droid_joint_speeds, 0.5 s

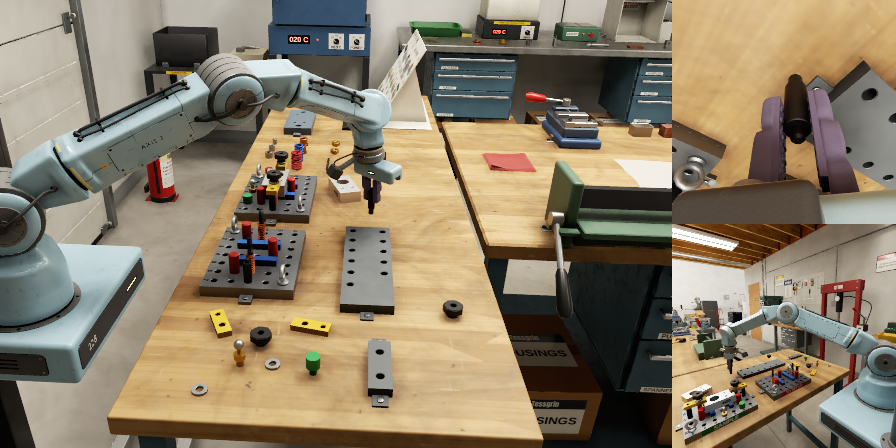R joints -27 62 18 52 -36 73 -29, 642 398 63, 6 8 -100, 77 -64 0, 15. Torso joints 567. Base. Camera 617 -812 600, -4 89 -45, 100 5 2

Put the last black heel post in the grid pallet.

[0.13, -0.56, 0.11, 1.09, 0.11, -0.59, 0.45, 0.86, 0.001, 0.000, 0.000, 0.000]
